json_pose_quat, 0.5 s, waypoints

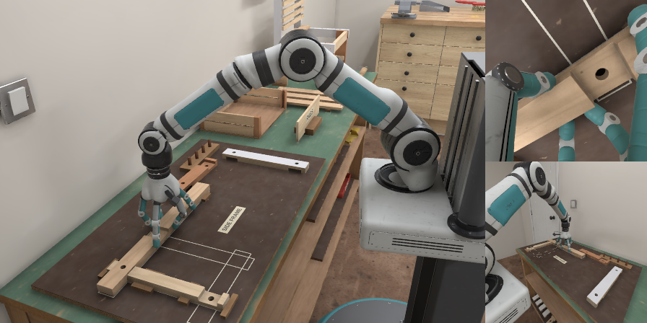R 680 144 40, 0 3 -100, 98 -17 0, 42, tips 0 -31 146, 91 -32 143, 16 24 146, -16 24 146, -94 -33 142. Base. Camera 227 1034 743, 22 -85 -47, -97 -23 -3
{"arm": {"position": [0.680, 0.144, 0.040], "rotation": [0.010, -0.766, -0.642, -0.012], "gripper": 0.042, "thumb": [0.000, -0.031, 0.146], "index": [0.091, -0.032, 0.143], "middle": [0.016, 0.024, 0.146], "ring": [-0.016, 0.024, 0.146], "little": [-0.094, -0.033, 0.142]}, "base": [0.000, 0.000, 0.000]}

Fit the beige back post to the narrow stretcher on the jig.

{"arm": {"position": [0.680, 0.144, 0.034], "gripper": 0.027, "thumb": [0.000, -0.001, 0.129], "index": [0.089, -0.029, 0.145], "middle": [0.023, -0.001, 0.136], "ring": [-0.022, -0.003, 0.136], "little": [-0.093, -0.030, 0.144]}}
